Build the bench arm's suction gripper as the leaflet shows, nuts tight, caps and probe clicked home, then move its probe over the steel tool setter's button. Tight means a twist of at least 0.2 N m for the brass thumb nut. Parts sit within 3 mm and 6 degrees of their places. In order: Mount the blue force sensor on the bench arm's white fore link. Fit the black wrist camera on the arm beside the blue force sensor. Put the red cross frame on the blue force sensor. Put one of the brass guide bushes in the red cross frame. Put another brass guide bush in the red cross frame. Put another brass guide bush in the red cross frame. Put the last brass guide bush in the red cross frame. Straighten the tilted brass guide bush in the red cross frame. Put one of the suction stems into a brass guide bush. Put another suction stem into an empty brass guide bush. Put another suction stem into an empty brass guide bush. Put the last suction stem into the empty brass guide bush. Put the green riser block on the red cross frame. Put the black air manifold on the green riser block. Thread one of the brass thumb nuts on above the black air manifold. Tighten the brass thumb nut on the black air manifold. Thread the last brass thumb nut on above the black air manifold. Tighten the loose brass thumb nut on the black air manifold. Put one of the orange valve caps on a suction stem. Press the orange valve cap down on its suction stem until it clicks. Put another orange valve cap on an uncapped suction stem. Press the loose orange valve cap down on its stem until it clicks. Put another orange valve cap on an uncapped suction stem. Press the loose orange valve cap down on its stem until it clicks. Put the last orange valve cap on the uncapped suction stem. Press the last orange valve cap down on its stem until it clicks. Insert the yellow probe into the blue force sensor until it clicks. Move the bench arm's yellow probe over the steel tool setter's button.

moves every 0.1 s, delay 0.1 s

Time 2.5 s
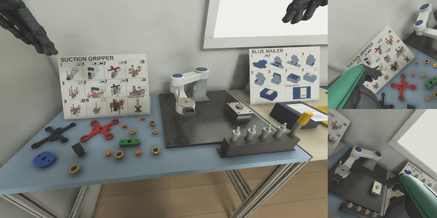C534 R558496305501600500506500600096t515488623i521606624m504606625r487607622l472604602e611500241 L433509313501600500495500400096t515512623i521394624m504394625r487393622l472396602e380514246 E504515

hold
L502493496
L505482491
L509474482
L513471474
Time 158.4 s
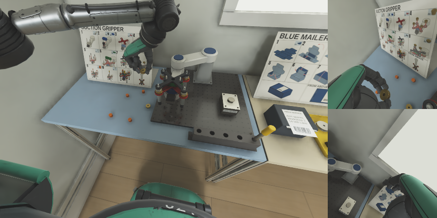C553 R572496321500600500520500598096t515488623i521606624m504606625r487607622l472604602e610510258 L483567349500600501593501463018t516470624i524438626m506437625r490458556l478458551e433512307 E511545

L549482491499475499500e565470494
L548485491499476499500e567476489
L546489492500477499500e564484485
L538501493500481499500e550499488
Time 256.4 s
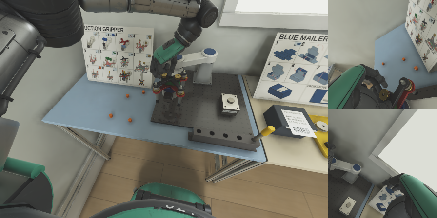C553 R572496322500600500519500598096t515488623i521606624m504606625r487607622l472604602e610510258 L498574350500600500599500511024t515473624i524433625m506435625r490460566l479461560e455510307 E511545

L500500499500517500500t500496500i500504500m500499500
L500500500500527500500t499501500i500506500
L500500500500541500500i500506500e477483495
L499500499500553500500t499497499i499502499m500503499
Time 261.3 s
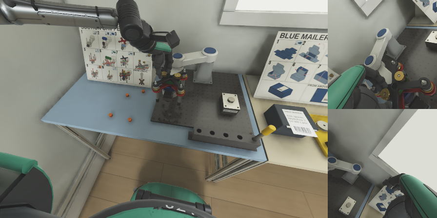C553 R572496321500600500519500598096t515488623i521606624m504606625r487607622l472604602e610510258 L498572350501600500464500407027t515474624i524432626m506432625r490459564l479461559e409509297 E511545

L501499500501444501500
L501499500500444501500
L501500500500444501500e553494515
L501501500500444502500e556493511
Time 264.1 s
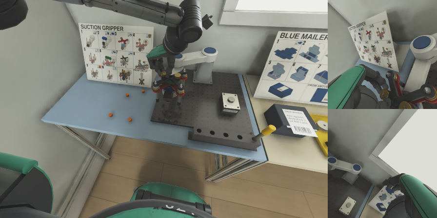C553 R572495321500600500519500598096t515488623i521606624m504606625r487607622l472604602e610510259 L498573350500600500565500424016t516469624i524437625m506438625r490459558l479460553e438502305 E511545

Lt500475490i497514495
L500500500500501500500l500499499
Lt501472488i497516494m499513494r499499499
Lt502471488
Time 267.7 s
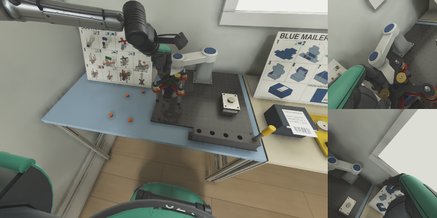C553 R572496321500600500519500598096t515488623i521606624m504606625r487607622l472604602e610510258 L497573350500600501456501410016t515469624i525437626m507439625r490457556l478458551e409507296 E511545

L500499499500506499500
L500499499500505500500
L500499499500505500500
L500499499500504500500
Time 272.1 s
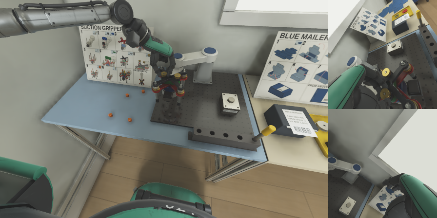C553 R572496321500600500519500598096t515488623i521606624m504606625r487607622l472604602e610510258 L497573350501600501402501478015t513468623i523436625m505440625r490457556l478458551e405519298 E511545

hold
Lt504474490m501509496
Lt509477491i498520492m501509496
Lt510487496i498515495m500506497
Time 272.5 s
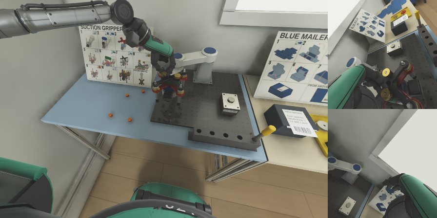C553 R572496321500600500519500598096t515488623i521606624m504606625r487607622l472604602e610510258 L497573351501600501402501479005t502459620i523437625m506441624r490457556l478458551e405519298 E511545

Lt504498500i499505499m499502499
L498498496t500504501i499499500m499499500
L499497497t501504501i499498500m499498500
Lt501505501i499498500m500498500
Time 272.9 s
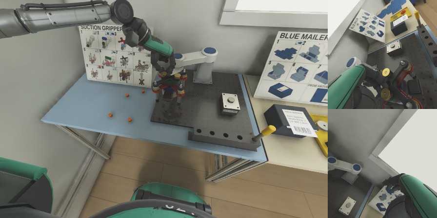C553 R572496321500600500519500598096t515488623i521606624m504606625r487607622l472604602e610510258 L497573350501600501402501479011t502462620i524434626m505439625r490457556l478458551e406519298 E511545

L499496498i499499500m500498500
L499495498t503508501i500495500m500494500r500501501l500501501
L500492499t507510502i500494499m501492500r501503503l500500503
L500491500t508509503m501492500r500502506l500501503
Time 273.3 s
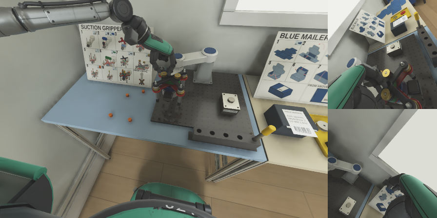C553 R572496321500600500519500598096t515488623i521606624m504606625r487607622l472604602e610510259 L497571350501600501402501479024t506470622i523430625m506433625r490459557l478459552e405518298 E511545

L500490500t508506502i500499500m501497500r500501504l501502506
L500491500i500502500r500500503
L500492500t503501500m500501500r500500502l500500503
L500495500r500500502l500500502
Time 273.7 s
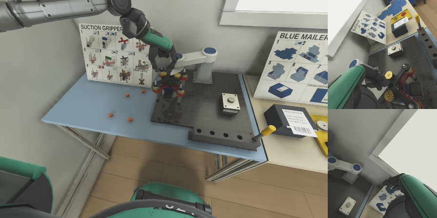C553 R572496321500600500519500598096t515488623i521606624m504606625r487607622l472604602e610510259 L497567350501600501402501479032t513476624i523429625m506429625r490460562l478461557e405518298 E511545

Lr500500502
Lt501501501r500500502
Lr500500502l501500501
Lr500500502
hold
L500505499
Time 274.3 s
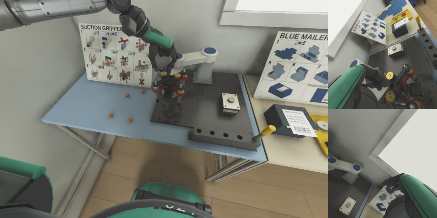C553 R572496321500600500519500598096t515488623i521606624m504606625r487607622l472604602e610510259 L497567350501600501402501479032t515477625i523430625m506429625r490460566l479461560e406517298 E511545

L500511498500500501500
L500513499
L500510500
L500505500
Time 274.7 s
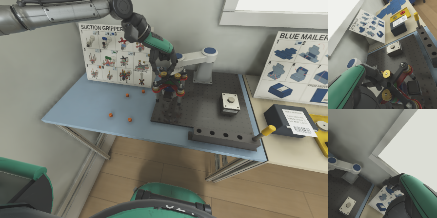C553 R572496321500600500519500598096t515488623i521606624m504606625r487607622l472604602e610510259 L497571350500600501402500479032t515477625i523430625m506429625r490460566l479461560e406519298 E511545

hold
hold
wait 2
L500501500500499500500t500497499i500499500
L500503500500496500500t501492499i500502500m500502500r500500499l500500499
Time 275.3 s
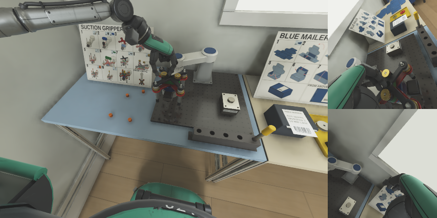C553 R572496321500600500519500598096t515488623i521606624m504606625r487607622l472604602e610510259 L497572350500600501402500479032t515477625i523430625m506429625r490460566l479461560e406519298 E511545

L500502500500487500500t500498500i500501501m500501501r500499500l500501500e496491496
L500499500500478500500t500496499i500501500m500502500l500500499
L500497499500468500500t500503500i500501500m500501500r500500501l500500501
L500497499501462500500
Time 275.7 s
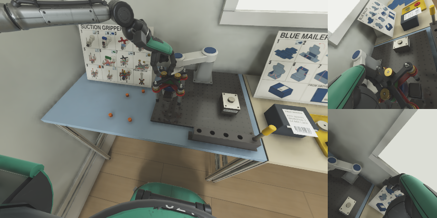C553 R572495321500600500519500598096t515488623i521606624m504606625r487607622l472604602e610510258 L497572350500600500413500451026t515472624i523431625m506431625r490459566l479461559e404514296 E511545

L500498498501459500500
L501499499500457500500e511488503
L501500500500455500500
L501500500500454500500
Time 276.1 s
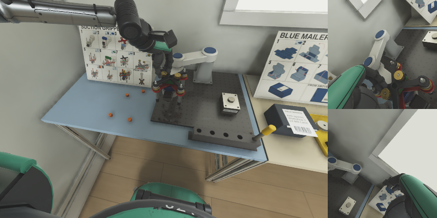C553 R572495321500600500519500598096t515488623i521606624m504606625r487607622l472604602e610510259 L497572350500600500458500409028t515474624i523432625m506431625r490460566l478461560e408508296 E511545

L501500500501453501500e535483512
L501501499501452501500
L501502499500453501500
L501503499499456501500e543495512
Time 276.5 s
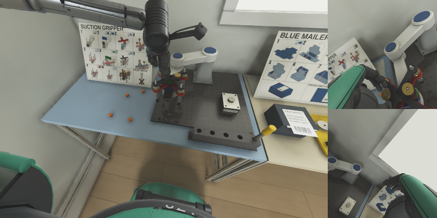C553 R572495321500600500519500598096t515488623i521606624m504606625r487607622l472604602e610510259 L498572350501600501524501403028t515475624i523432625m506431625r490460566l478461560e423503302 E511545

L501502499500467501500
L501500499500483501500
hold
hold
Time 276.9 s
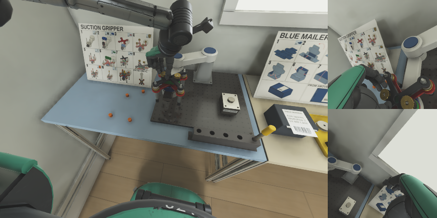C553 R572496321500600500519500598096t515488623i521606624m504606625r487607622l472604602e610510259 L498573349500600501552501415028t515475624i523432625m506431625r490460566l478461560e432502304 E511545

hold
Lt500496500i500505500m500505500
L501499500t500490500i500511500m500511500
Lt500496500i500501500m500502500r500500499l500500499
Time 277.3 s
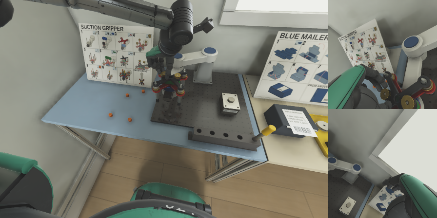C553 R572496321500600500519500598096t515488623i521606624m504606625r487607622l472604602e610510259 L498573349500600501552501415021t515471624i524435626m506436625r490460566l478461560e432502304 E511545

L500500500t501488497i499505498m500504498r500500497l501500498
Lt503476490i498510495m499508494l501500497
Lt503470487i498515494m499513493r500500497
Lt503472488r500500497l501500497
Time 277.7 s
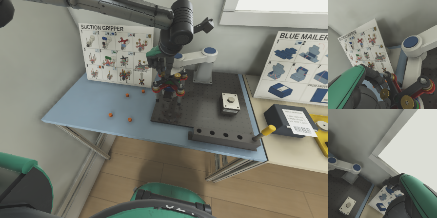C553 R572496321500600500519500598096t515488623i521606624m504606625r487607622l472604602e610510259 L498573349500600500552500415017t516468623i523436625m506437624r490460564l479461558e432503304 E511545

Lt503471488i498517495m500514495r500500497
Lr500500497l501500498
Lr500500497l500500498
Lt503470487l500500498
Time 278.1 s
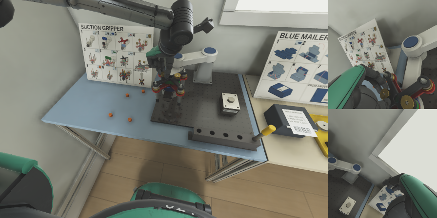C553 R572496321500600500519500598096t515488623i521606624m504606625r487607622l472604602e610510259 L498573349500600501552501415016t515468624i524437625m506438625r490460560l479461555e432503304 E511545

Lm499513494r500499497l500500498
hold
Ll500499498
L500500500500501500500
L500500500500503500500t504470487r499499499
L500500500500506500500
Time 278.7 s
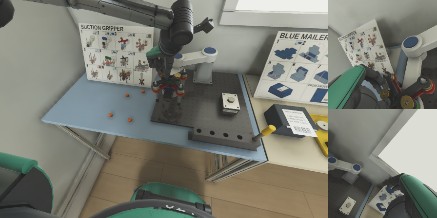C553 R572496321500600500519500598096t515488623i521606624m504606625r487607622l472604602e610510259 L498573349500600501552501414016t515468624i524437625m506438625r490459557l479460552e432503304 E511545

L499500500500508500500r500499499l500499499
L499500500500510500500
L500500500500511500500i497516494r500498499
L500500500500512500500
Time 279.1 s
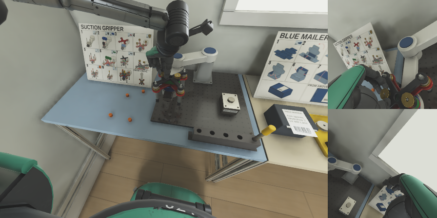C553 R572496321500600500519500598096t515488623i521606624m504606625r487607622l472604602e610510259 L498573349500600501540501408016t517468624i524437625m505439624r490458556l478459551e428503303 E511545

L500500500500512500500
L500500501500511500500
L500500501500511500500
L500500500499512500500t499470487m500510496l500499500e490499496
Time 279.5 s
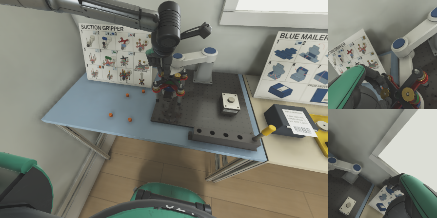C553 R572496321500600500519500598096t515488623i521606624m504606625r487607622l472604602e610510259 L498573350500600501525501403015t519468624i524436625m505440624r490457556l478459551e424504302 E511545

L501500500500512500500
L501500501500511500500t496471487i497518493
L501500501500509500500
L501500500500506500500
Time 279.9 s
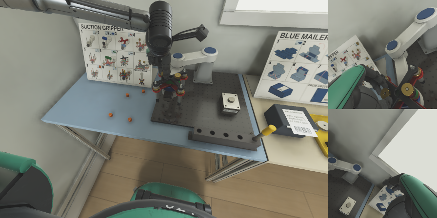C553 R572495321500600500519500598096t515488623i521606624m504606625r487607622l472604602e610510259 L498573350499600501509501400015t521468624i523436625m505441624r490457556l478458550e420504301 E511545

L501500500500504500500t494471487m501508496
L501500500500504500500
L501500500500504500500
L501500500500505499500t492471487
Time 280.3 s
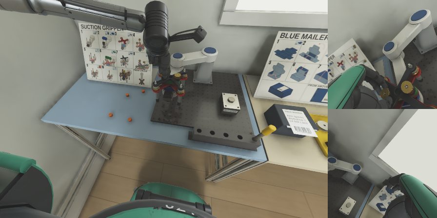C553 R572495321500600500519500598096t515488623i521606624m504606625r487607622l472604602e610510259 L497573349499600501504501400015t521468624i523435625m505441624r490457556l478458550e419504300 E511545

L501500501500505499500
L501500501500504500500
L501500500500500500500
Lt491471486
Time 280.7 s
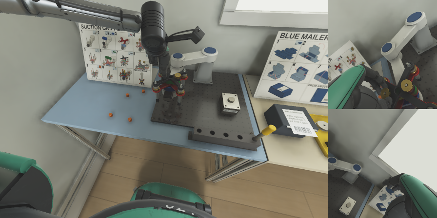C553 R572495321500600500519500598096t515488623i521606624m504606625r487607622l472604602e610510259 L497573350500600501498501400015t520468624i522435625m505441624r490457556l478458550e417505300 E511545

hold
hold
Lt501473488
Lt513482493m500508496
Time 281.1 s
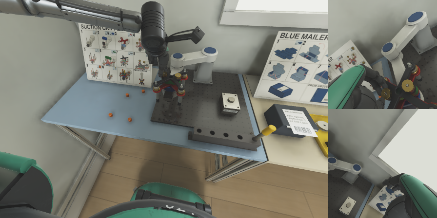C553 R572495321500600500519500598096t515488623i521606624m504606625r487607622l472604602e610510258 L498573350500600501500501400000t506452616i522442623m506443623r490457556l478458550e417505300 E511545

L500499497t510492498i500507498m500508497r500501501l500501501
L499498497t507509505i501494502m500499500r500502504l501502504
L499498498t504525507i502485503m500491501r500501506l501501505
Lt503528507i501484502m500489501r500502506l501501505
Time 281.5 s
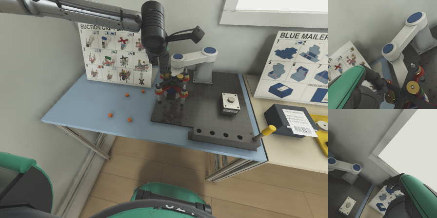C553 R572495321500600500519500598096t515488623i521606624m504606625r487607622l472604602e610510258 L497572350500600501499501400000t513450618i523444623m507441624r490458558l478459553e417505300 E511545

L501498499t502528507i501488502r500501503
L501497499t503520503i500495501r500500502
L500494500t503512501r500500502l500500502
L500492500t500500499m499499500
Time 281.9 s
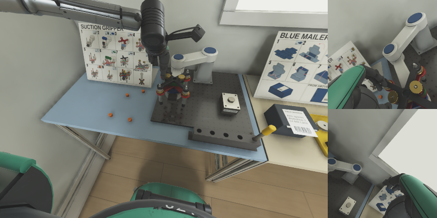C553 R572496321500600500519500598096t515488623i521606624m504606625r487607622l472604602e610510259 L498572350500600501499501400034t515479625i524429625m507430625r490459563l479460557e417504300 E511545

L500490500t499495500i500501500r500500502
L500490499t499493500r500500502l500500501
L499492500l500501501
L499494500
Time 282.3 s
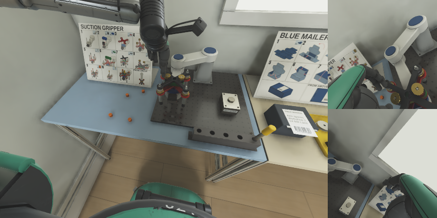C553 R572495321500600500519500598096t515488623i521606624m504606625r487607622l472604602e610510259 L498568349500600501499501400033t515478625i524430625m506430625r490459565l478460559e416503299 E511545

hold
hold
hold
L505500496
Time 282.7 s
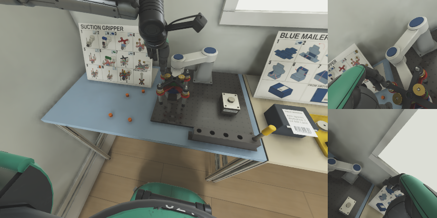C553 R572495321500600500519500598096t515488623i521606624m504606625r487607622l472604602e610510259 L497567349500600501499501400032t516477625i524430625m506429625r490459566l478461559e416503299 E511545

L508501493
L510501492
L508501493
L505500495
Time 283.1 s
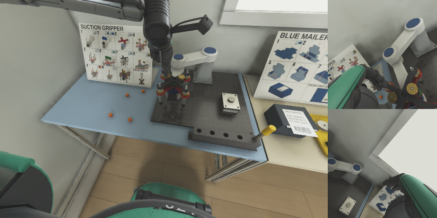C553 R572496321500600500519500598096t515488623i521606624m504606625r487607622l472604602e610510259 L501567347500600501499501400032t516477625i524430625m506429625r490459566l478461559e419503300 E511545

hold
L500500499499500500500
hold
hold
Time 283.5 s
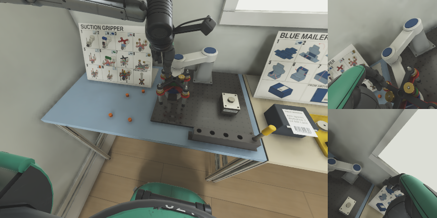C553 R572495321500600500519500598096t515488623i521606624m504606625r487607622l472604602e610510259 L501567346500600500499500400032t516477625i524430625m506429625r490459566l478461559e419503300 E511545

L500504500e503498500
L500509500
L500510500
L500509500
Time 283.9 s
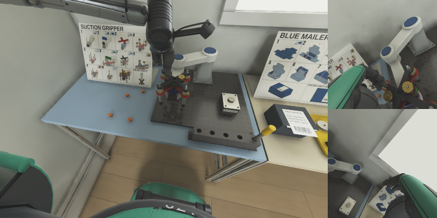C553 R572496321500600500519500598096t515488623i521606624m504606625r487607622l472604602e610510259 L501570346500600500499500400032t516477625i524430625m506429625r490459566l478461559e420503300 E511545

L500505499
L500502499
hold
hold
L499501500501499500500t500498499i500501499l501500500
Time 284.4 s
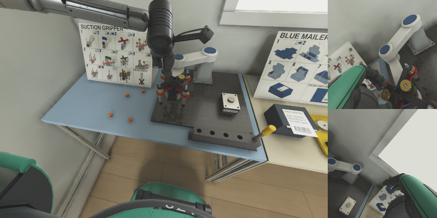C553 R572496321500600500519500598096t515488623i521606624m504606625r487607622l472604602e610510259 L501572346500600500499500400032t516477625i524430625m506429625r490459566l478461559e420503301 E511545

L499503500501496500500t500492498i500504499m500503499r500500499l501500499
L500502500500487500500t500498500i500501500m501500500r500501500l501500500
L501499500500480500500t500493499i500503500m500503500r500500499l500500499
L502498500500483500500t501487497i499506499m500506499r500500497l500500498
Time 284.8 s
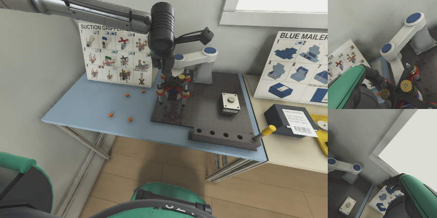C553 R572495321500600500519500598096t515488623i521606624m504606625r487607622l472604602e610510259 L501572346500600501512501401026t515472624i524432625m506431625r490460566l479461559e424503302 E511545

L501500500500488500500t499503500i500499500m500501500r500500501l500500501
L500501500500479500500t500506501m500499501e520497504
L500501500500470500500t500507501m500497501r500500502
L501501500500477501500t500503501
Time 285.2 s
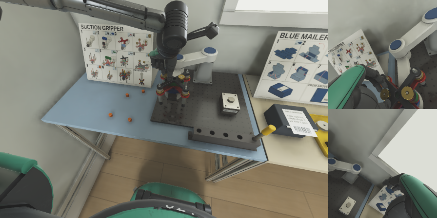C553 R572495321500600500519500598096t515488623i521606624m504606625r487607622l472604602e610510259 L502572346501600501540500408027t515474624i523432625m506432625r490460566l479461559e432502304 E511545

hold
Lt500499500
hold
hold
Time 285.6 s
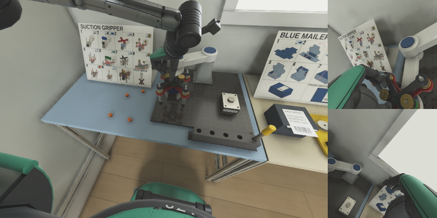C553 R572495321500600500519500598096t515488623i521606624m504606625r487607622l472604602e610510259 L502573346500600500552501415029t515475625i524432625m506431625r490460566l479461560e435503304 E511545

hold
hold
L501499500
hold
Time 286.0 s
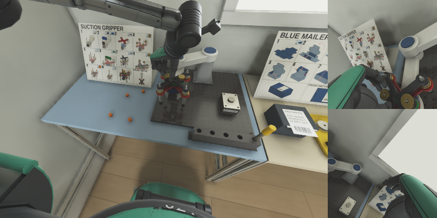C553 R572495321500600500519500598096t515488623i521606624m504606625r487607622l472604602e610510259 L502573346500600500552501415029t515475624i524432625m506431625r490460566l479461560e435503304 E511545

hold
hold
Lt500494500i500504500m500506500
L499499500t500489500i500510500m500511500
Lt500496499i500501500m500502499
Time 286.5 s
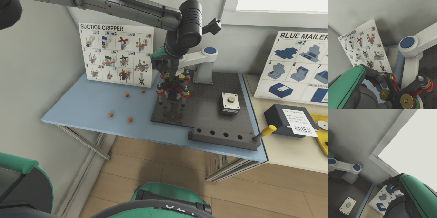C553 R572495321500600500519500598096t515488623i521606624m504606625r487607622l472604602e610510259 L502572346500600501552501415020t515471625i524435625m506436626r490460566l479461560e435503304 E511545

L500500499t501489497i499503499m500504498r500500498l500500498
L500501499t502479492i498507497m499508495r500500497
Lt502476491i498511496m499511495l501500497
Lr500500497
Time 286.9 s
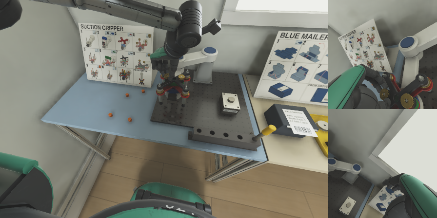C553 R572495321500600500519500598096t515488623i521606624m504606625r487607622l472604602e610510259 L502573346500600501552501415017t515468624i523436625m506436624r490460563l479461557e435503304 E511545

Lt502476491i499513496m500512495r500500497l501499497
L499499500
Lr500500497l500500498
Ll500500498
Lt502475490r500500497l500500498
hold
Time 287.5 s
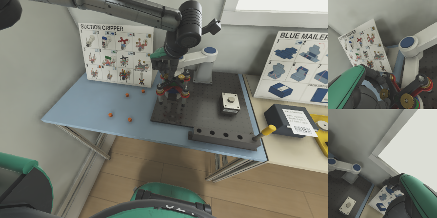C553 R572495321500600500519500598096t515488623i521606624m504606625r487607622l472604602e610510259 L502573346500600500552501415016t515468624i524437625m506436624r491460558l479460553e435503304 E511545

Lr499499498l500499498
hold
L499499500500503500500
L499499500500506500500r500499499l500499499
L499499500500508499500t502474489m500512495e491497497
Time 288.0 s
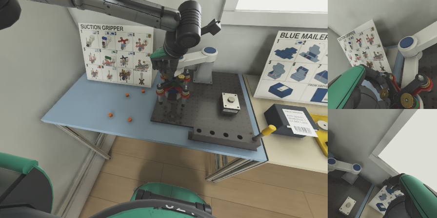C553 R572495321500600500519500598096t515488623i521606624m504606625r487607622l472604602e610510259 L502573346500600501549501413016t516468624i524437625m506437624r490459557l478459551e433503304 E511545

L499499500500510499500m500513495r500498499
L499499500500511500500i497513496
L499499500500512500500m499512495
L500500500500512500500
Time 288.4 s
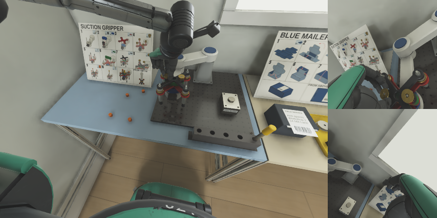C553 R572495321500600500519500598096t515488623i521606624m504606625r487607622l472604602e610510259 L501572346500600500535500406016t518468624i523436625m506437624r490457556l478458551e429502303 E511545

L500500500500512500500
L500500501500511500500t497474489
L500500501500511500500
L500500501500509500500
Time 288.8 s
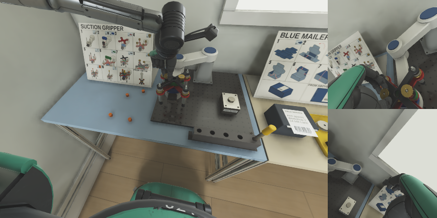C553 R572495321500600500519500598096t515488623i521606624m504606625r487607622l472604602e610510259 L501572346500600501519501402016t519468624i523436625m505439624r490457556l478458551e425503302 E511545

L500500501500506500500t495474489m501509496
L500500501500504500500
L501500501500504500500
L501500501500504500500t494474489i499515495e498497498
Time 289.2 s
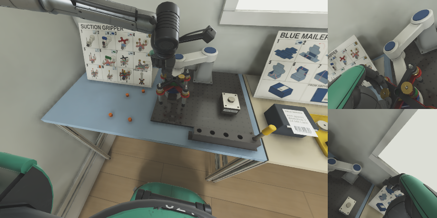C553 R572495321500600500519500598096t515488623i521606624m504606625r487607622l472604602e610510259 L501573346500600501512501401016t519468624i523435625m506439624r490457556l478458551e423504302 E511545

L501500501500504499500
L501500501500504500500
L501500501500504500500
L500500500500499500500
